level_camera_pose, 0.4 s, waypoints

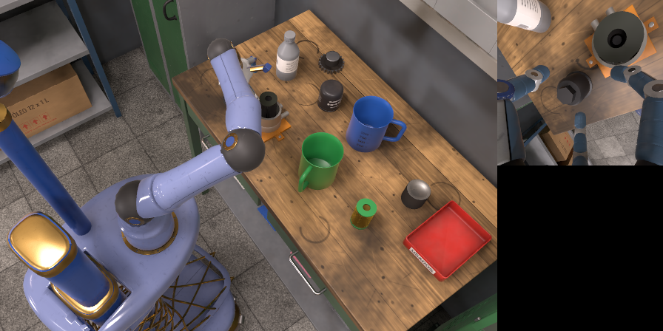R -10 1143 938, 25 91 33, -46 41 -79, 86, tips 0 -51 147, 44 26 146, -44 26 146. Base. Camera 2178, 0 87 49, 100 0 0
R497786485525591533454541421086t500500500i500500500m500500500 B500500500

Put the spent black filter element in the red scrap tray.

R509781471549565558459576450086m500499500
